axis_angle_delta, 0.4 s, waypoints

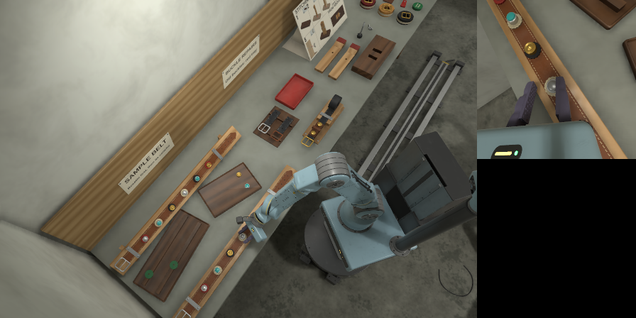R 588 -48 54, 74 17 -65, 22 -98 0, 32. Base. Camera 639 283 1419, -9 -44 -89, -96 29 -5

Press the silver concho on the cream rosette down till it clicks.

position: -0.2 1.2 -0.1
